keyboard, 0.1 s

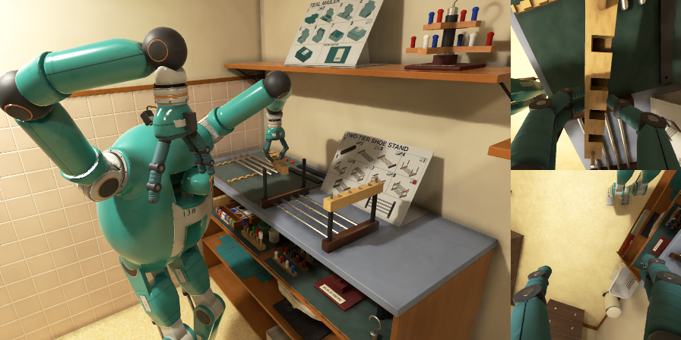R -150 233 571, 0 100 -1, 49 0 87, 126, tips 0 -75 146, 12 74 147, -12 74 147. L 74 478 1403, 0 100 0, 97 0 25, 26, tips 0 22 144, 12 -21 146, -12 -21 146. Base. Camera 1485, -1 36 93, 100 4 0

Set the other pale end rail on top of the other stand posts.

L> d3 r3 s3 e4 x15
